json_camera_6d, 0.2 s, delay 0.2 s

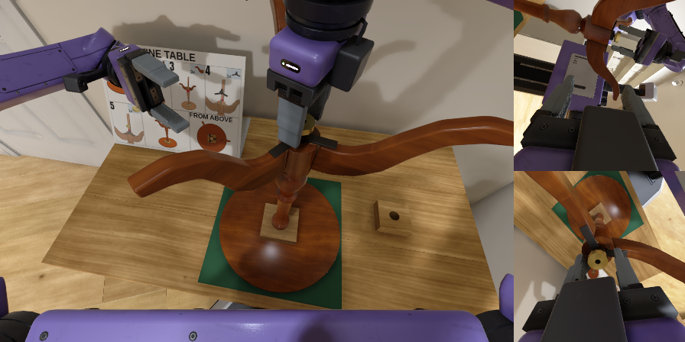R 57 -64 315, 1 53 85, -59 69 -42, 47. L -135 -108 395, 75 55 -36, 5 -60 -80, 80. Base. Head 0 58. Camera 639, 0 -53 -85
{"right": {"position": [0.057, -0.064, 0.315], "rotation": [0.810, 0.495, -0.316, -0.587, 0.691, -0.423], "gripper": 0.047}, "left": {"position": [-0.135, -0.108, 0.395], "rotation": [0.656, -0.585, 0.477, 0.048, -0.599, -0.800], "gripper": 0.080}, "base": [0.000, 0.000, 0.000], "head": [0.001, 1.011]}

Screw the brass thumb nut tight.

{"right": {"position": [0.057, -0.064, 0.315], "rotation": [0.909, -0.357, 0.216, 0.417, 0.768, -0.487], "gripper": 0.047}, "left": {"position": [-0.134, -0.108, 0.395], "rotation": [0.656, -0.585, 0.477, 0.048, -0.599, -0.800], "gripper": 0.080}, "base": [0.000, 0.000, 0.001], "head": [0.000, 1.011]}
